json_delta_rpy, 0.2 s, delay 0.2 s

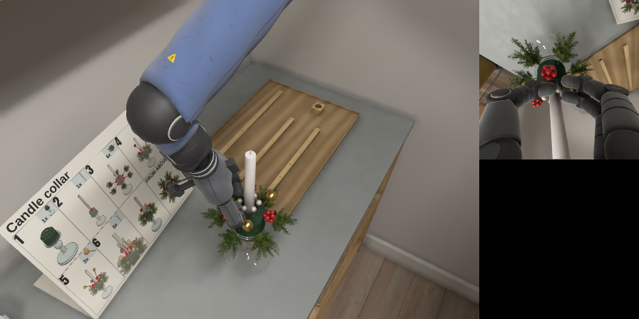R 696 -196 216, -12 -37 -92, 75 -65 16, 8, tips 0 -17 158, 15 12 159, -15 16 161. Base. Camera 400 226 898, 38 -57 -73, -83 -56 0

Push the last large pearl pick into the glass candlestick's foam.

{"arm": {"grip": 0.08, "thumb": {"thumb_x": 0.0, "thumb_y": -1.1, "thumb_z": 0.1}}}
